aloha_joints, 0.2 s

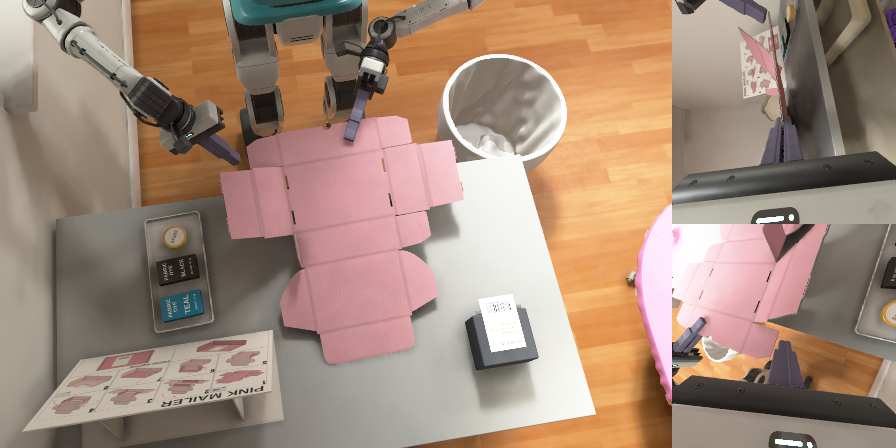R joints 46 61 -53 107 87 -69 32, 457 -216 896, 14 46 -88, 10 -89 -45, 0. L joints 30 47 -90 119 -55 -51 16, 440 51 878, 86 -47 -21, -23 0 -97, 3. Torso joints 400. Base. Camera 1061 -126 2083, -33 8 -94, 19 98 2
[0.525, 0.812, -1.571, 2.076, -0.969, -0.886, 0.284, 0.02, 0.801, 1.072, -0.933, 1.863, 1.525, -1.202, 0.553, 0.00, 0.400, 0.000, 0.000, 0.000]

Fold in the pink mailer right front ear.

[0.523, 0.812, -1.570, 2.075, -0.974, -0.886, 0.288, 0.00, 0.725, 1.046, -0.936, 1.775, 1.620, -1.157, 0.510, 0.00, 0.400, 0.000, 0.000, 0.000]
